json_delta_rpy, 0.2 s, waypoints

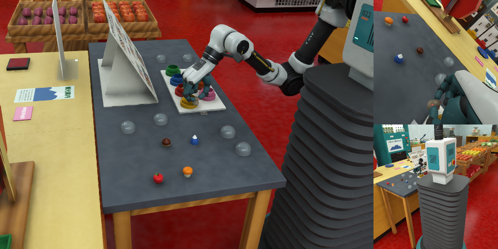R 451 -254 883, 0 0 -100, 98 21 0, 6, tips 18 31 107, 18 60 109, 7 44 68, -10 40 60, -21 40 55. Base. Camera 865 702 1463, -32 -78 -55, -94 34 5

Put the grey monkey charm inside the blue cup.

{"arm": {"position": {"x": -4.7, "y": -40.0, "z": 7.3}, "rotation": {"roll": 0.1, "pitch": 0.0, "yaw": -10.5}, "grip": 0.00, "thumb": {"thumb_x": -0.4, "thumb_y": 4.6, "thumb_z": -3.3}, "index": {"index_x": 1.3, "index_y": -7.3, "index_z": -3.7}, "middle": {"middle_x": 0.0, "middle_y": 0.0, "middle_z": -2.1}, "ring": {"ring_x": 0.0, "ring_y": 1.0, "ring_z": -3.0}, "little": {"little_x": 0.2, "little_y": 0.3, "little_z": -1.5}}, "base": {"forward": 0.1, "left": 0.0, "turn_left": 0.0}}
